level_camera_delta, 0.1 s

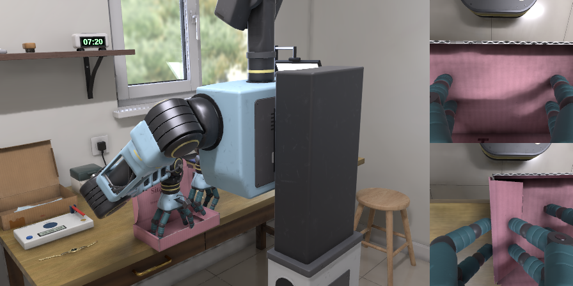R -56 546 1234, -5 100 -5, -73 -7 -68, 17, tips 19 -17 130, 19 16 130, -19 16 130, -19 -17 130. L -152 571 1133, 0 100 0, -73 0 -68, 112, tips 19 66 131, 19 -66 131, -19 -66 131, -19 66 131. Base. Camera 584, -1 25 97, 100 3 0

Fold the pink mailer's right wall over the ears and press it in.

R499507500507500492483t500504499i500495499m500495499r500509497 L500509499500500500489t500495502i500505501m500505502r500493503 B500500500
